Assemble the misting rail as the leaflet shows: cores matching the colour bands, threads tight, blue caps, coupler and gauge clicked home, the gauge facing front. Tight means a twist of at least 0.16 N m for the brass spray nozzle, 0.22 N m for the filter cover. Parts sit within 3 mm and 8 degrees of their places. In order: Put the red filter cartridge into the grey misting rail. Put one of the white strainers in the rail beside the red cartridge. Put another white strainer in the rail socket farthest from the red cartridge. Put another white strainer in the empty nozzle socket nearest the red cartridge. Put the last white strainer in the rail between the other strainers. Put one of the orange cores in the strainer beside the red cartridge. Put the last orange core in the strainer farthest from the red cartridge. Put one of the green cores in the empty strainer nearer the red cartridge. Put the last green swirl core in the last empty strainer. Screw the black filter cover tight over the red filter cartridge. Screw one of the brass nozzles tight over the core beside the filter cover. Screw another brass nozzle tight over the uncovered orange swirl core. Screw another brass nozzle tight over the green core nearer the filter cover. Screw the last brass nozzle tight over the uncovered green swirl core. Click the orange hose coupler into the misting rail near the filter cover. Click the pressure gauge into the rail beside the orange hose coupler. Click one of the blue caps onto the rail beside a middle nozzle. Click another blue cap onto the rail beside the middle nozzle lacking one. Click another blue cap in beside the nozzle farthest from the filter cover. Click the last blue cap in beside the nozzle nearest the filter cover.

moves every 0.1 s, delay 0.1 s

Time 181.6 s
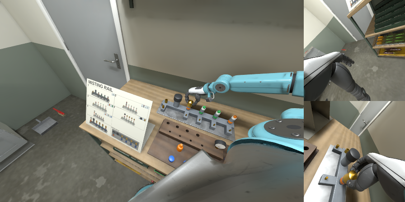C545 R561616367501600500441501581026t515527624i524567625m506568626e617534299 L399670205500600500550500413096t515512623i521394624m504394625e434573136 E470546

R500500500500531500500
R500500500500536500500
R500500500501541500500
R500500500501548500500
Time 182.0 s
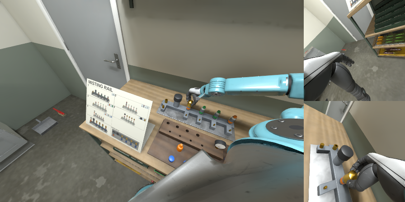C545 R561617367500600499484501599025t515527624i524567625m506568626e616535300 L399670205500600500550500413096t515512623i521394624m504394625e434573136 E470546

R500500500500553500500
R500500501500555500500
R500500500500556500500
R500500500500556500500e468523531
